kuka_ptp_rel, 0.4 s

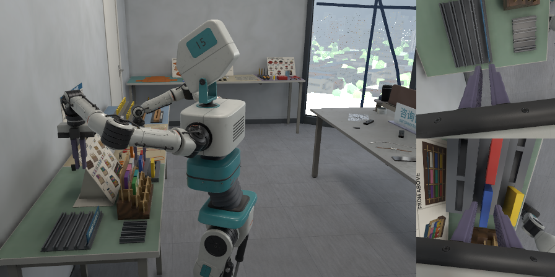R joints 106 32 -122 79 -71 70 -75, 543 -220 132, 0 0 -100, -91 -42 0, 33. L joints 127 61 -111 93 108 -101 -35, 451 370 322, 1 -1 -100, -91 -42 -1, 14. Torso joints 394. Base. Camera -471 1466 864, 33 -89 -31, -94 -34 0

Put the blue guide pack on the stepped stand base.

R: PTP_REL {A1 -0.04, A2 -0.02, A3 0.01, A4 -0.06, A5 0.02, A6 0.02, A7 -0.04}
R: GRIP(0.0)
